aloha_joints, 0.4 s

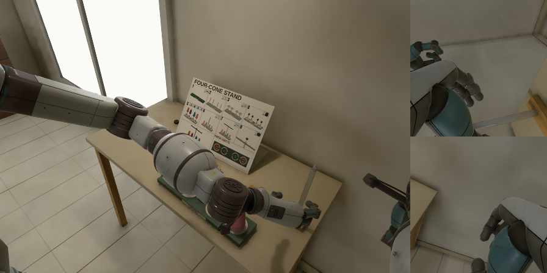R joints 87 68 -79 90 66 -49 28, 776 -497 242, -1 -1 -100, 100 0 -1, 20, tips 24 30 133, 25 87 135, 9 54 93. L joints 72 6 -88 93 -13 -65 11, 704 -273 177, 85 26 -47, -32 95 -5, 64, tips 21 -16 153, 34 -100 154, 9 -100 154. Torso joints 521. Base. Camera 204 -492 789, 49 62 -61, 79 -61 1
[1.251, 0.098, -1.537, 1.617, -0.228, -1.138, 0.187, 0.54, 0.021, -0.016, 0.153, 0.034, -0.100, 0.154, 0.009, -0.100, 0.154, 1.526, 1.189, -1.385, 1.563, 1.151, -0.856, 0.492, 0.17, 0.024, 0.030, 0.133, 0.025, 0.087, 0.135, 0.009, 0.054, 0.093, 0.521, 0.000, 0.000, 0.000]

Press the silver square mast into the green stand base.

[1.288, 0.093, -1.615, 1.526, -0.342, -1.018, 0.163, 0.54, 0.021, -0.016, 0.153, 0.034, -0.100, 0.155, 0.009, -0.100, 0.154, 1.527, 1.190, -1.385, 1.565, 1.152, -0.856, 0.493, 0.17, 0.024, 0.029, 0.133, 0.025, 0.087, 0.135, 0.009, 0.054, 0.092, 0.521, 0.000, 0.000, 0.000]
